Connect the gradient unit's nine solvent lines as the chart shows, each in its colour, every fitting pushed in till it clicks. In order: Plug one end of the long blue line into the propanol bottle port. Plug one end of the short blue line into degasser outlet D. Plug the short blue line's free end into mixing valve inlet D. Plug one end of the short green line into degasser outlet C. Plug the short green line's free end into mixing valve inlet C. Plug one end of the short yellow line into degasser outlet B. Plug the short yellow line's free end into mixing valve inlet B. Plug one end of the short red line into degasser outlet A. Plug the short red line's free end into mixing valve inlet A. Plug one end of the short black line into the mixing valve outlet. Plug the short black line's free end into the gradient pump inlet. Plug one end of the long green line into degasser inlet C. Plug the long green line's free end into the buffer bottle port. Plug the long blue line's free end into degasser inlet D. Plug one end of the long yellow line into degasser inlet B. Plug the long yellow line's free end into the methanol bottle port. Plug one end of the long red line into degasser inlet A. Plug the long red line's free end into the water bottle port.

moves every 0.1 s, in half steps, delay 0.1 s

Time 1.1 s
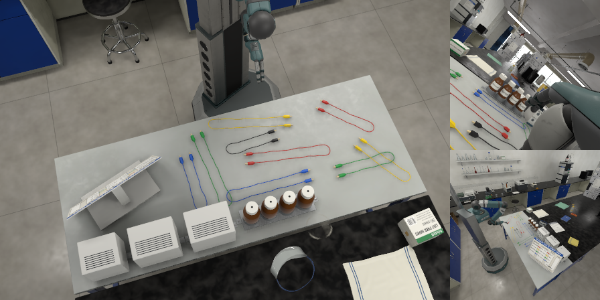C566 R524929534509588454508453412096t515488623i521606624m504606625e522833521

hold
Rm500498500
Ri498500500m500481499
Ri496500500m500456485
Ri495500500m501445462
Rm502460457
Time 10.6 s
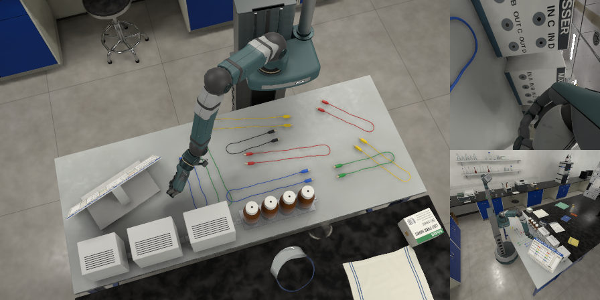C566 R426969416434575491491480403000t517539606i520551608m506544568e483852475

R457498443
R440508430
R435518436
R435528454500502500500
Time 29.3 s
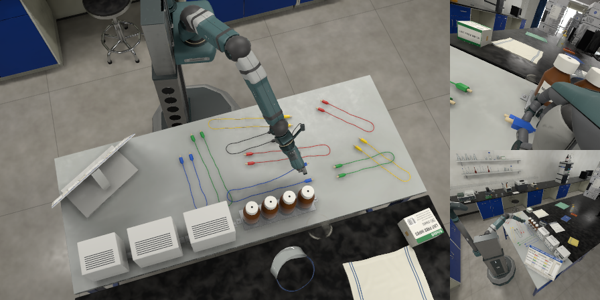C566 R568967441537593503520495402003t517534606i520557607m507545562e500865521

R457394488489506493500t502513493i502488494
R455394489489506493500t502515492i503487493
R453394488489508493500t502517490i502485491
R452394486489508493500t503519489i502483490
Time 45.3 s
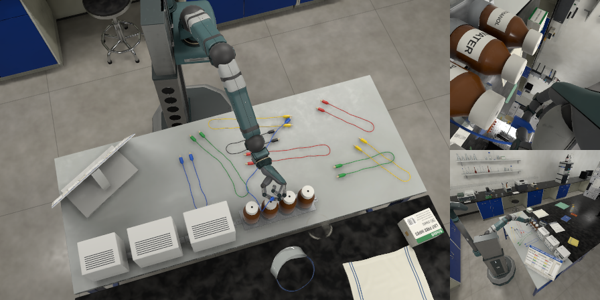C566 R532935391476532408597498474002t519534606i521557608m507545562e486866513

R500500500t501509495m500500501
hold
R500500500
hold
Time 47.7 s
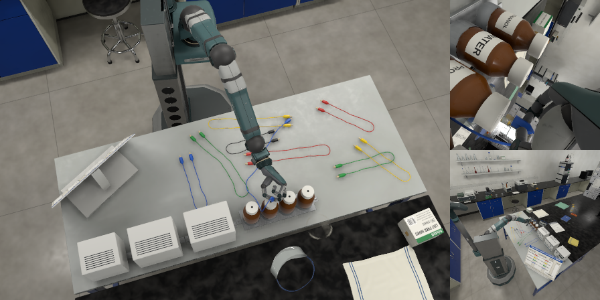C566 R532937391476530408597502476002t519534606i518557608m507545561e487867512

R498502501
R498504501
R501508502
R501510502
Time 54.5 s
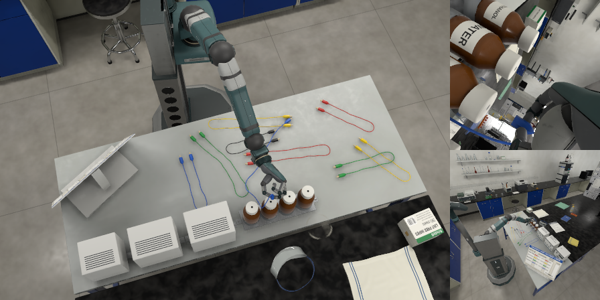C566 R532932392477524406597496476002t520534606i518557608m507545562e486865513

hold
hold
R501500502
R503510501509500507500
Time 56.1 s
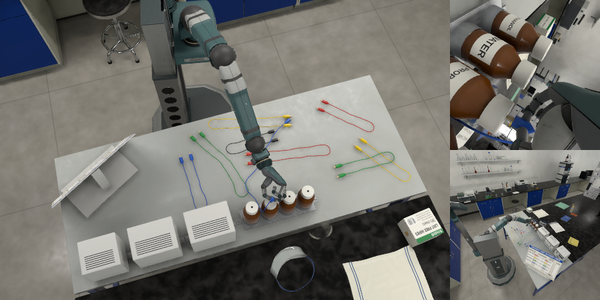C566 R532938391476530408597504476002t519535606i520557608m507545562e487868512

R500488500t502518489i503483489
Rt502514492i503487492m500500499
Rt501510495i502490495
Rt501508496i502492496
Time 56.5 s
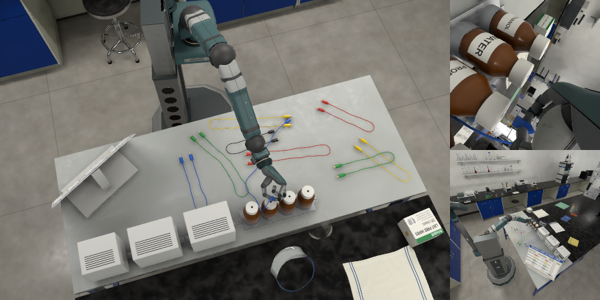C566 R532937392476530408597504476002t519535606i518557607m507545562e487867512

hold
R500500500499500498500m500500501
R500502500500502496500
R500504500
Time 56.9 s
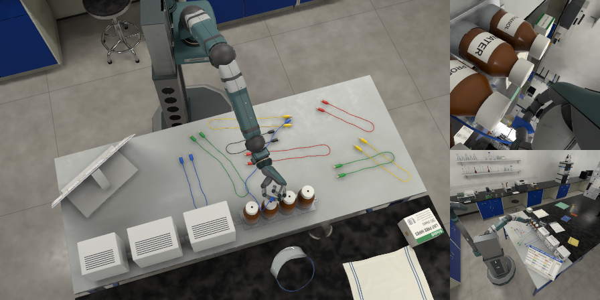C566 R532937391476530408597503476002t519534606i520557608m507545562e487867512

R498508501
R500510500
R500510500
hold
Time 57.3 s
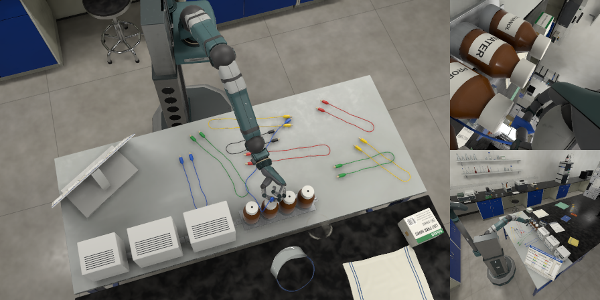C566 R532938391476531408597502476002t519534606i520557608m507545563e487868512

R500504500500500500500t502510495i501490494
Rt502512494i501488493
Rt502514493i502486492
Rt502517491i503484490
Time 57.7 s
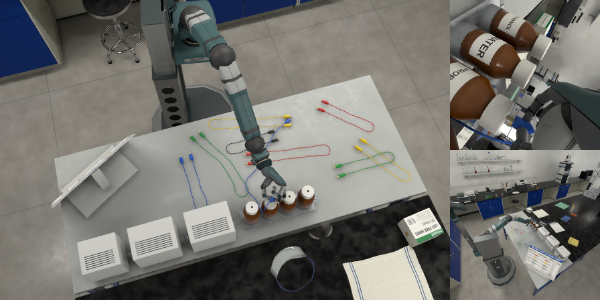C566 R532939391476531408597502476002t518534606i518557608m507545563e487868512

R500494500t503519489i504483489
R500488500t503520488i504482488
R500488500t503518490i504483489
Rt502514493i503487492m500500499
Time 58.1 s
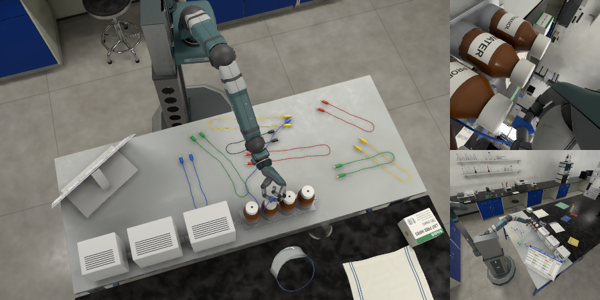C566 R532937391476531408597502476002t519535605i519557607m507545563e486867512

R500498500t502510496i502490495
Rt501508496i501492496
hold
Ri502491495m500500501
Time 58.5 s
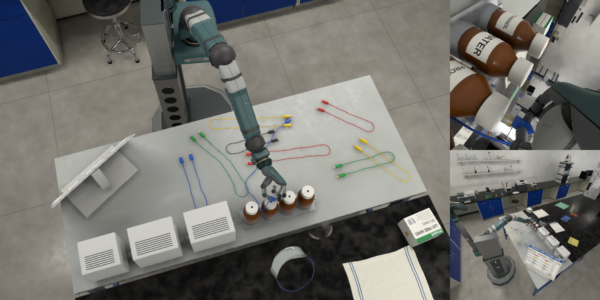C566 R532937391476531408597502476002t519534606i518557608m507545562e486867512

hold
R500502500501500502500
R501504502
R501506502
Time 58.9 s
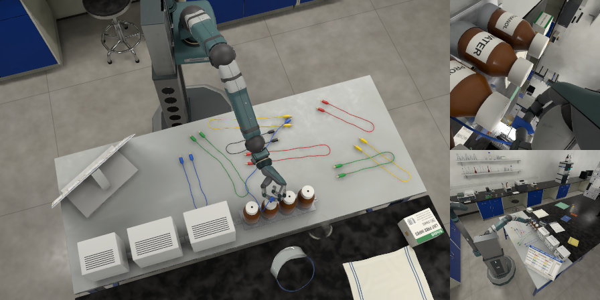C566 R532937391476531408597503476002t519534606i519557608m507545563e486867512

R500508500
R500510500
R500508500
hold
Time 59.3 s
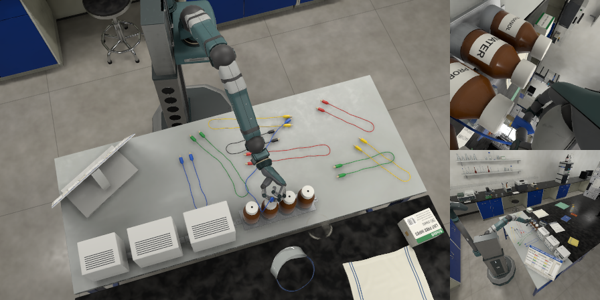C566 R532939391476531408597503476002t519534606i519557608m507546563e487868512

Rt502511495i502489494
Rt502513493i502487492
Rt502515492i502485491
Rt502517491i501484489
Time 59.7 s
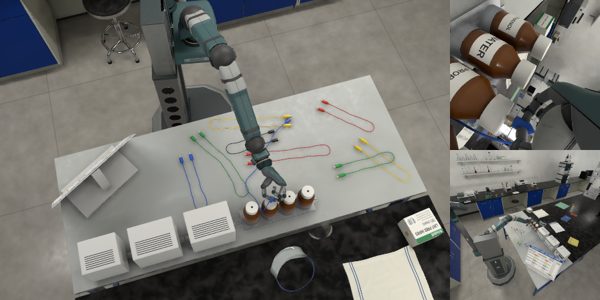C566 R532938391476531408597503476002t519534606i521557608m507546563e487868512

R500500500t503520488i503481487
R500492500i504482487
R500488500t502518490i503483489
Rt501514493i503487492m500500499
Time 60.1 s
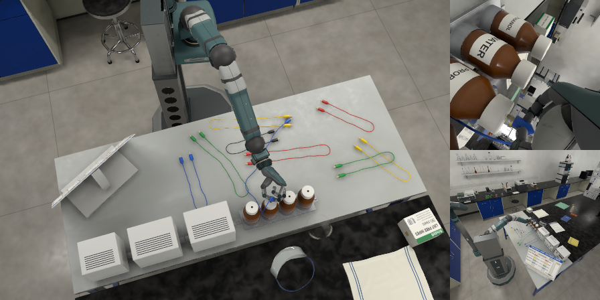C566 R532938391476531408597503476002t519535606i519557607m507546563e487868512

Rt501510496i502491495
R500498500t501509496i502492496
hold
Ri501491495
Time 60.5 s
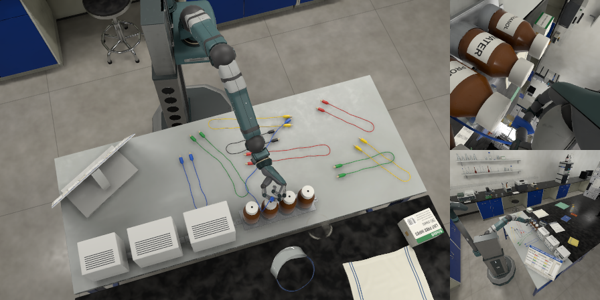C566 R532937391476531408597503476002t519534606i519557608m507545562e486867512

hold
hold
R500502500498502494500
R500502500495502491500
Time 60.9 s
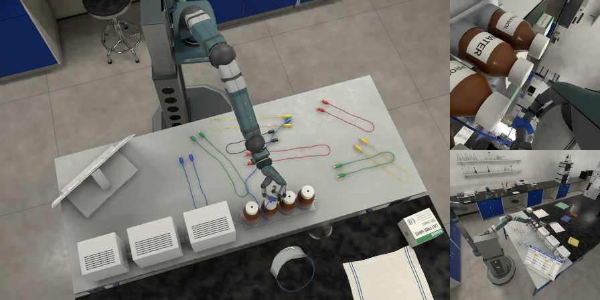C566 R532937391476531408597503476002t519534606i519557608m507545562e486867512

R500506500495502493500
R500508500
R500510500
R500508500
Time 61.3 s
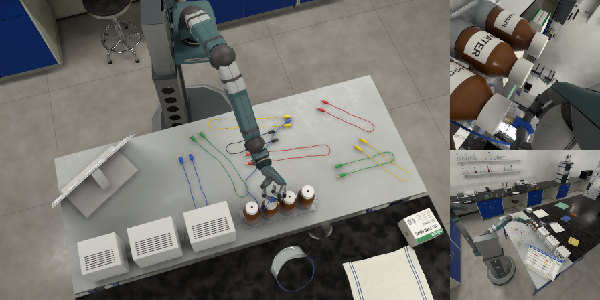C566 R532938391477530407597498475002t519534606i519557608m507545562e487869512

R500506500
R501504502500500500500t501511495i501489494m500500501
Rt502513493i502487492
R500504500t502515492i503486491
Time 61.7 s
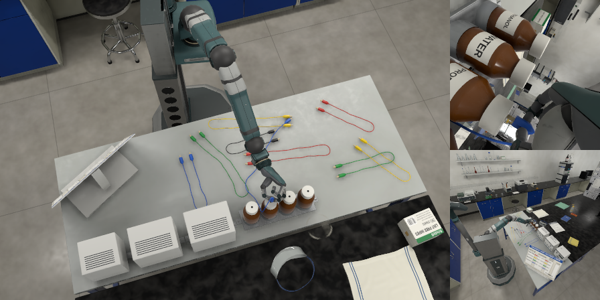C566 R532939391477529407597498475002t519534606i518557608m507545562e487869512

R500502500t503518490i504483489
R500496500t503520488i504482487
R500488500
R500488500t502518490i504483489
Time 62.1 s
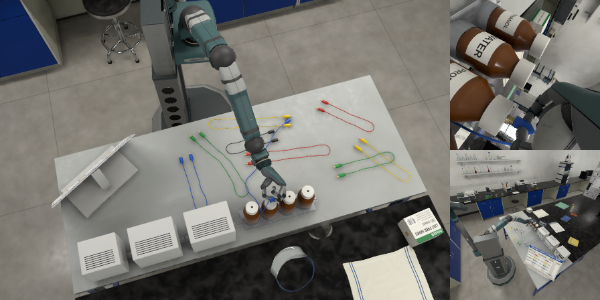C566 R532938391477530407597498475002t519535606i519557607m507545563e487868512

Rt501514493i503487493m500500499
Rt501510495i502490495
Rt501508496i502492496
R500498500
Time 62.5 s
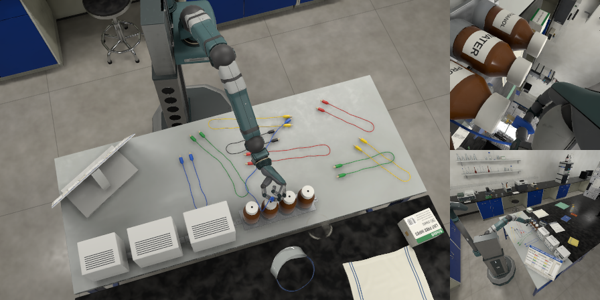C566 R532937391477530407597498475002t519535606i518557608m507546562e487868512

R500490500
R500484500
R500476500
R500472500
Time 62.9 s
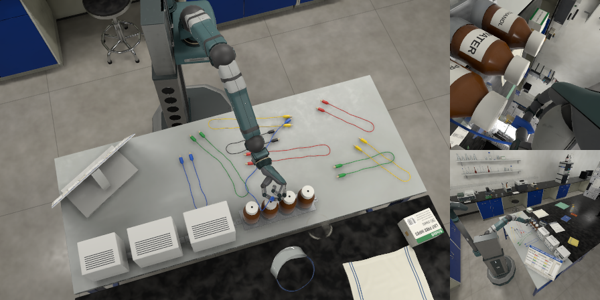C566 R532935391477530407597498475002t519534606i520557608m507545562e486867512

R500478500504500505500
R500490500506498511500
R500510500505498509500
R500526500
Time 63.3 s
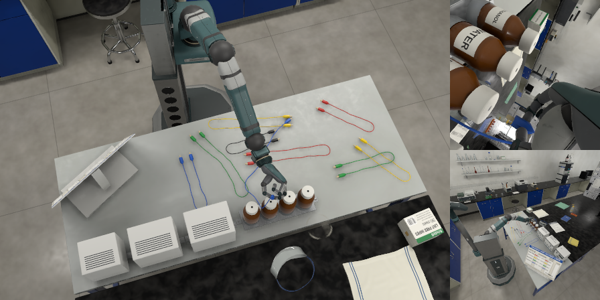C566 R532931391476531408597503476002t519534606i520557608m507545562e486864513

R500524500
hold
hold
hold
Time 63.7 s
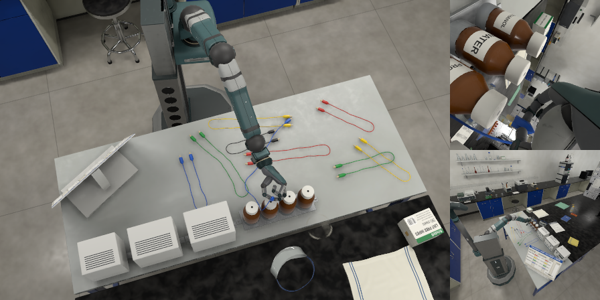C566 R532935391476531408597504476002t519534606i520557608m507545562e486866513

R500506500499500496500
R500514500499502492500
R501516502
R500512500
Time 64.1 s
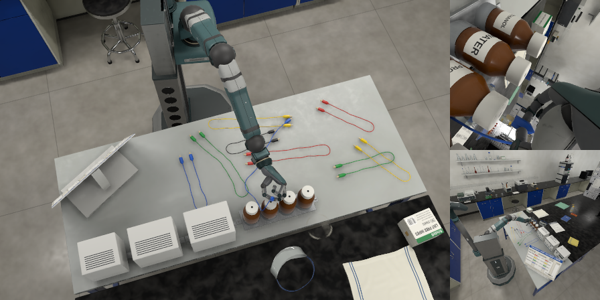C566 R532937391476532408597501475002t519534606i520557608m507545562e486867512

R500510500
R500510500
hold
Rt501510496i501490494m500500501
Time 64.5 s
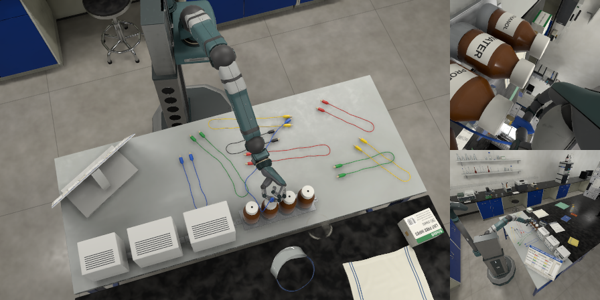C566 R532939391476532408597500475002t519534606i520557608m507545562e487868512

Rt501512494i501488492
Rt502514493i502486491
Rt503516492i501484490
Rt503518490i499483488
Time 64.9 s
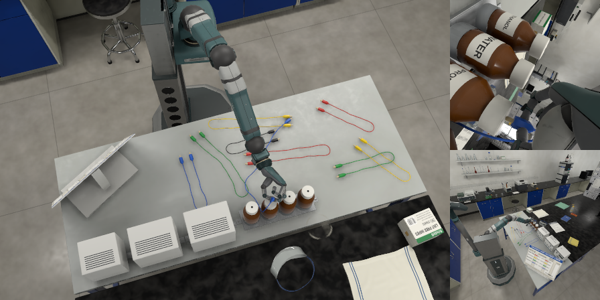C566 R532939391476532408597500475002t518535606i523557607m507545563e487868512

Rt504520489i503482488
hold
R500496500
R500488500
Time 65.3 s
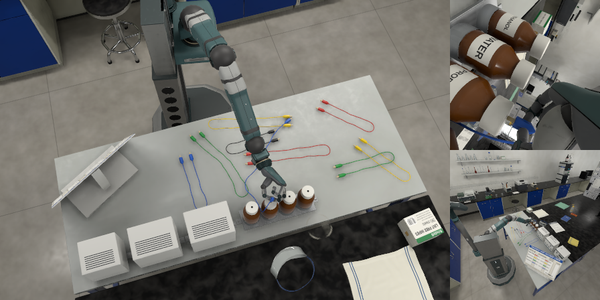C566 R532939391476532408597500475002t517535606i519557607m507545563e487868512

R500486500t504517490i504484490
Rt503513493i502488493m500500499
Rt502509496i501492496
hold
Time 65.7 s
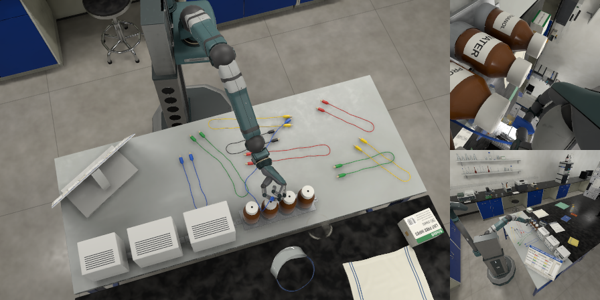C566 R532937392476532408597500475002t519534606i520557607m507545562e486867512

Ri499491495
R500498500t501509496m500500501
hold
R500500500499500503500
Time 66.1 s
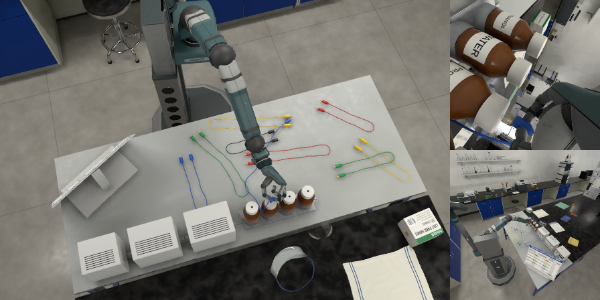C566 R532937391476532408597500475002t520534606i519557608m507545562e486867512

R500502500497498510500
R500504500498496511500
R500506500
R500508500
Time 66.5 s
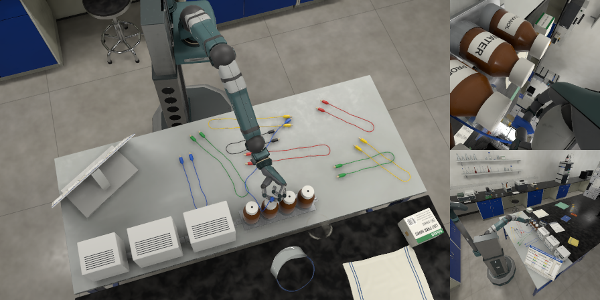C566 R532937391476529407597505477003t520534606i520557608m507546563e487867512

R500510500
R500508500
R500504500501500502500t501510495
R500504500t502512494i502488493
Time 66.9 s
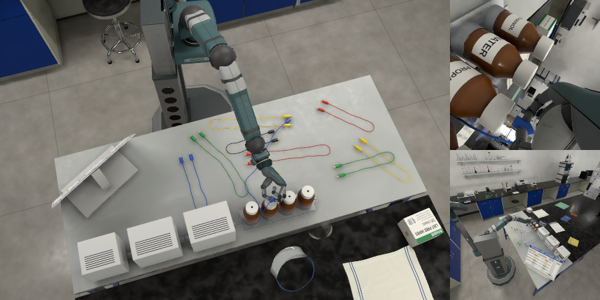C566 R532939391476529407597505477002t519534606i520557608m507546563e487868512

Rt502514493i502486492
Rt502516491i503485491
R500500500t503519489i504483489
R500492500t503520488i504482488
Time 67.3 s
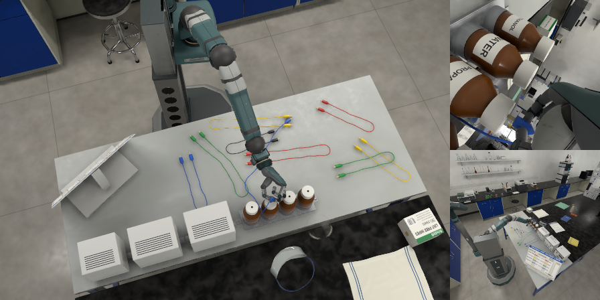C566 R532939391476529407597506477002t519534606i519557607m507546563e487868512

R500486500
Rt501516491i503485491
Rt501512494i503488493m500500499
Rt500508497i501492496
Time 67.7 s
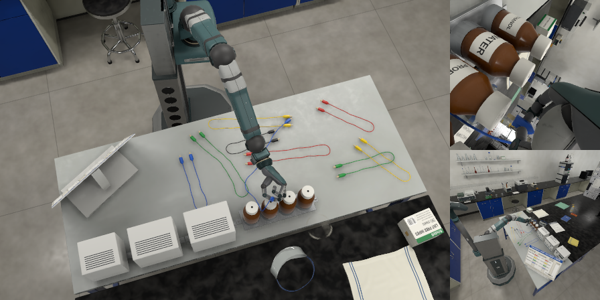C566 R532937391476529408597506477002t520535606i519557607m507546563e487867512

hold
Rt501509496
R500502500
R499504498
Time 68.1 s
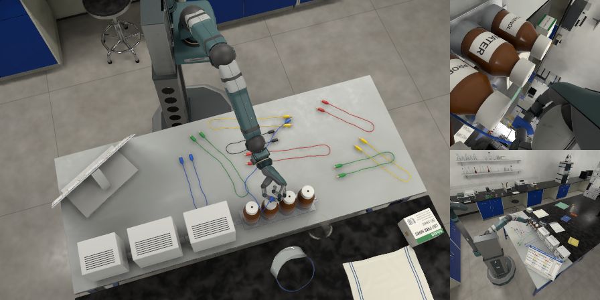C566 R532937391476529408597506477003t520534606i518557608m507545562e487867512

R499508498
R500508500
R501510502
R501508502
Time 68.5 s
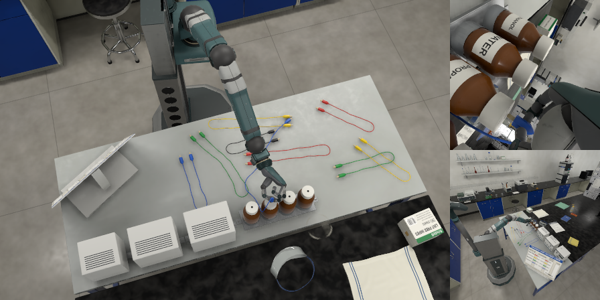C566 R532938391476530408597506477003t520534606i518557608m507545562e487868512

Rt500510495i502491495m500500501
Rt501512493i503489493
Rt501514492i503487492
R498506501t502516491i501484489
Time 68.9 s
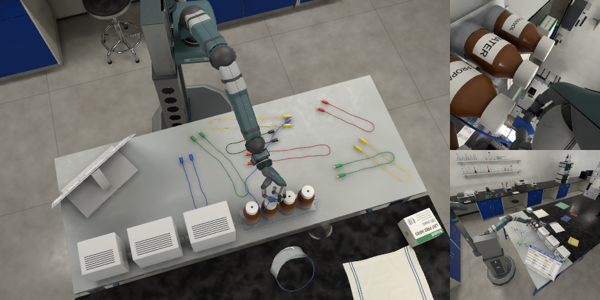C566 R532939391476529407597506477002t519534606i524557608m507545562e487868512

Rt503518490i499483488
hold
Rt504519489i504482488
hold
